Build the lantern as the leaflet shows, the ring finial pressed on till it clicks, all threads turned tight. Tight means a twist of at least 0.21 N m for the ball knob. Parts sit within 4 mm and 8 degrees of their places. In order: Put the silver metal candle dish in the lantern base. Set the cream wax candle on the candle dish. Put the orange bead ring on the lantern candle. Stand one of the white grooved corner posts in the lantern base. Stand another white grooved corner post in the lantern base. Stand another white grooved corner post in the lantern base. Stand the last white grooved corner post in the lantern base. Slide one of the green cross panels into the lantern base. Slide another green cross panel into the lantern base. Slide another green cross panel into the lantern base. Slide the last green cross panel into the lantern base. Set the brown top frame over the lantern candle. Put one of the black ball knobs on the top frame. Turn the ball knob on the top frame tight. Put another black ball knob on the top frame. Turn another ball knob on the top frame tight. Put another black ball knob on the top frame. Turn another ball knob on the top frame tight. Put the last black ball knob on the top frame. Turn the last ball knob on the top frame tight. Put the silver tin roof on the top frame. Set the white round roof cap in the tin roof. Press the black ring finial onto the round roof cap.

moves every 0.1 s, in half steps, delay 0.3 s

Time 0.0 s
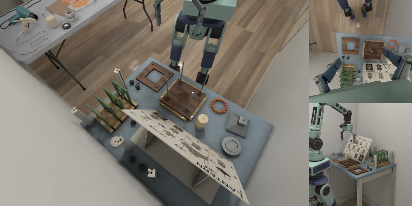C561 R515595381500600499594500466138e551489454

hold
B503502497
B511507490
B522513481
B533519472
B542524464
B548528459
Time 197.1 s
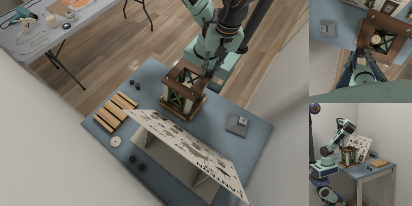C561 R548619347500600499406501533027e506546425

R498500500500620500500e581460521
R500500500500620500500
R500500500500620500500e571472510
R500500500500620500500
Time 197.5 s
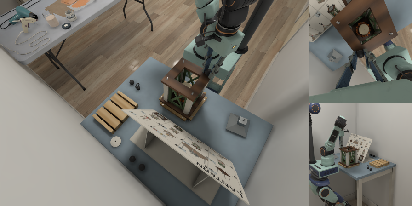C561 R547619347501600499467501594026e524536431

R500500500500618500500
R500500500500618500500e553486502
R500500500500616500500
R500500500500616500500
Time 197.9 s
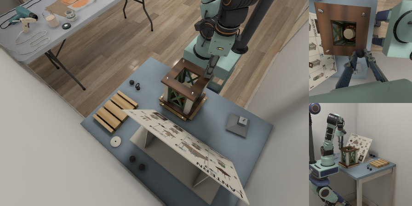C561 R547619347501600499554501584026e539531433

R500500500500616500500e538492496
R500500500500618500500
R500500500500618500500
R500500500500618500500e528496496
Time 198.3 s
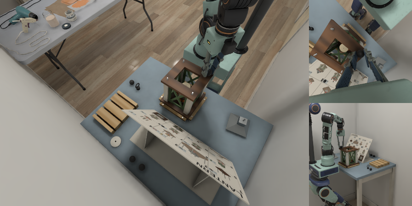C561 R547619347500600499599500511026e549529433

R500500500500618500500
R500500500500618500500
R498500500500616500500
R498500500500618500500
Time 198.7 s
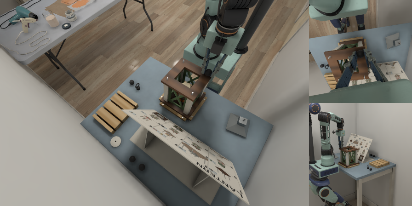C561 R547619347500600499570499429026e556528432

R500500500498618500500e519498498
R500500502498618500500
R500500502500608500500
R500500502500568500500
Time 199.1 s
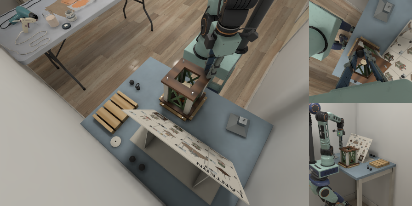C561 R547619346500600499489499401026e562527431

hold
hold
R500500502500500502500
hold
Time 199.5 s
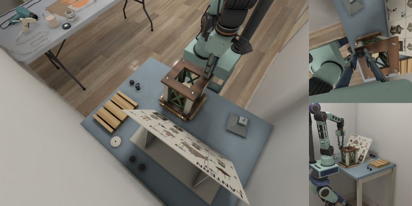C561 R547619346500600499432499427026e565527431

hold
R500500502500450500510
R500500502500400500508e476504507
R500500500500382500500
R500500500500380500500
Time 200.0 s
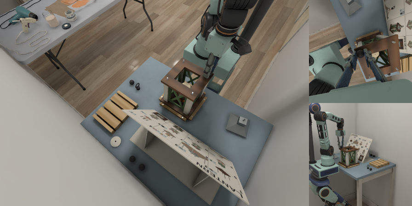C561 R547619347500600499443499418027e564527431

R500500500500382502500
R500500500500384500500e470502505
R500500500500382500500
R498500500500384500500
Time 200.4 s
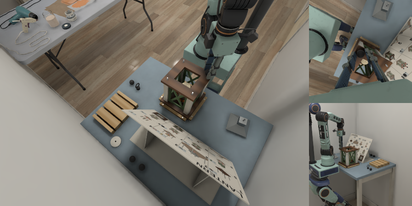C561 R547619347500600499528499404034e559527432

R500500500500384500500
R500500500500382500500e465504500
R500500500502380500500
R498500500501382502500e459508501
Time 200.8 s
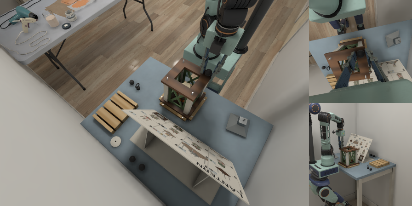C561 R547619347500600499592499461035e552528433

R500500498500384502500
R500498500500382500500
R500500500500384500500e451512499
R500500500500382500500
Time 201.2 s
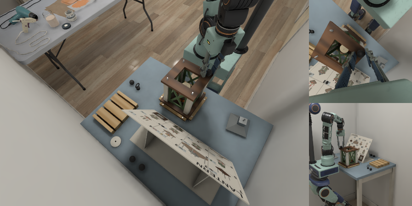C561 R547619347500600499587501549035e543530433

R498500500500382500500e440520494
R500500500500382500500
R500500500501384502500e429530486
R500500500500382502500
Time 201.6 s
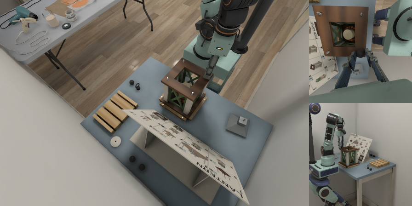C561 R547619347500600499517501599035e532533433

R498500500500382500500e419540477
R498500500502384500500
R500500498501382502500e420550463
R500500500500384502500
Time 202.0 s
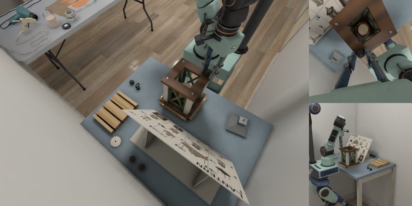C561 R547619347500600499434501575035e515541429

R498500500500384500500e422566455
R500500500502400500466
R500500498502482500500
R500500500500572500500e544460531
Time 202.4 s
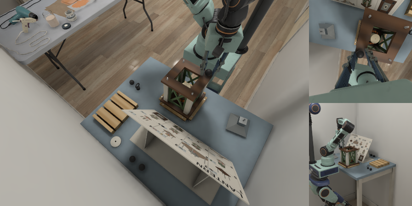C561 R547619347500600499400500495035e498553420

R498500501500612502500
R498500501500620500500
R498500501498622500500e583442540
R498500501500620500500
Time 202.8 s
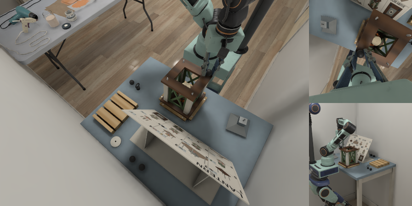C561 R548619347500600499402500522027e503549423

R498500500500622500500e582454525
R498500500500622500500
R500500500500622500500e576468516
R500500500500620502500
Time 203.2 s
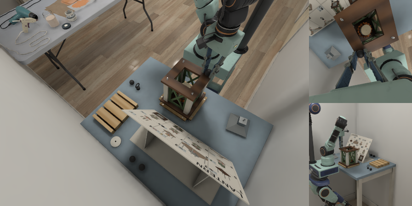C561 R547619347501600499456501590026e520538430

R500500500500618502500
R500500500500618500500e557482503
R500500500500618500500
R500500500500618500500
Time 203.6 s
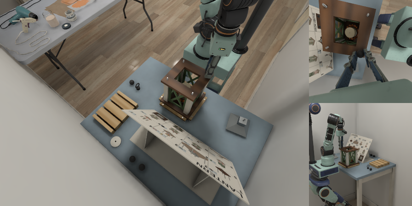C561 R547619347500600499544501590026e537532433

R500500500500618500500e539492501
R500500500500618500500
R500500500500618500500
R500500500500616500500
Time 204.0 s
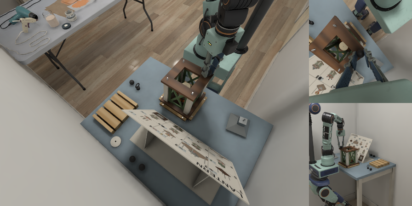C561 R547619347500600499598500522026e547529433

R500500500500616500500e527496500
R500500500500616500500
R500500500500618500500
R500500500500618500500
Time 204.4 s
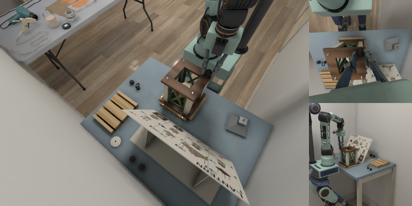C561 R547619347500600499578499437026e554528432

R500500500500618500500
R500500500500618500500e518498500
R500500502500616502500
R500500502500610502500
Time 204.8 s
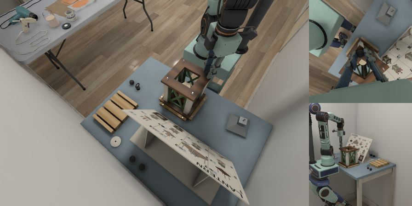C561 R547619346500600499500499400026e561527431

R500500502500568500500
R500500502500522500500
hold
hold
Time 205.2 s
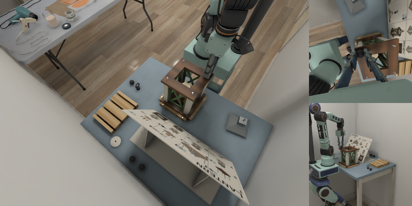C561 R547620346500600499433499426026e565527430

R500500502500450500510
R500500502500400500508
R500500502500382500500e472502508
R500500500500382500500
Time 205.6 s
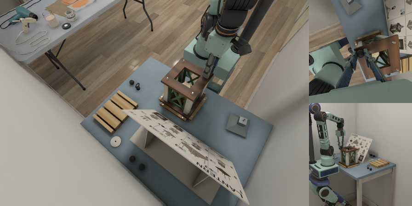C561 R547620346500600499443499418027e564527431

R500500498500382500500
R500500498500382500500
R500500500500384500500e470504505
R498500500500384500500
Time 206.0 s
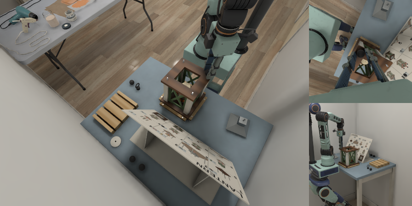C561 R547620347500600499529499404034e559527432

R500500500500382500500
R500500500500382500500
R500500502500384500500e463506502
R498498500500382500500
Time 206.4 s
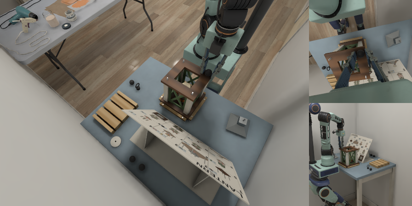C561 R547620346500600499593499462034e552528433

R500500500500382502500e457508498
R500500500500382502500
R500500500502382500500e451514497
R500500500502382500500
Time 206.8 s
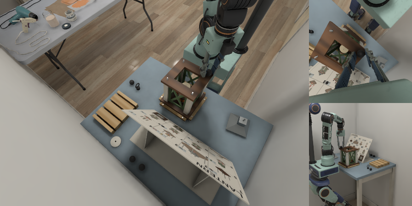C561 R547619347500600499587500548034e544530433

R500500498500384500500e442518495
R500498500500382500500
R498500500500382502500e429528490
R498500500500384502500
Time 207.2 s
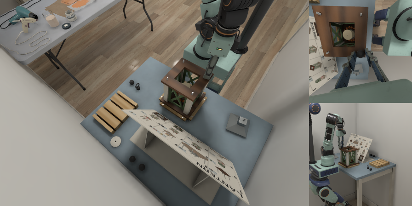C561 R547619347500600499518501598034e532533432

R500500500500382500500e419540479
R500500500502384500500
R498500500502384500500e420552465
R500500498500382500500
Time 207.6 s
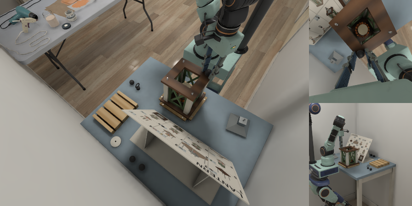C561 R547619347500600499434501575034e516540429

R500500498500384500500e424562456
R500500500500400502466
R500500500500482502500
R500500500500572500500e543458528
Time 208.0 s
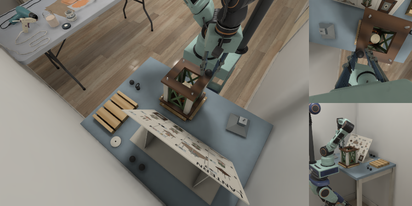C561 R547619347500600499400500495034e499553421

R498500500500612500500
R498500500500622500500
R498500501500622500500e586444538
R498500501500622500500
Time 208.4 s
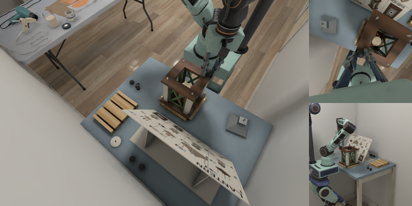C561 R548620347500600499402500522027e504548424

R498500501500622500500e582458525
R498500500500622500500
R498500500500622500500
R498500500500620500500e568474510
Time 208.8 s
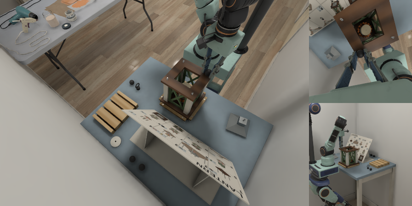C561 R547620347500600499446501584026e517539429

R500500500500620502500
R500500500500622502500
R500500500500620500500e551486504
R500500500500618500500
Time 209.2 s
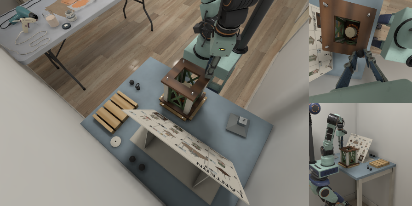C561 R547620347500600499543501590026e537531433

R500500500500618500500
R500500500500618500500e535494500
R500500500500620500500
R500500500500620500500
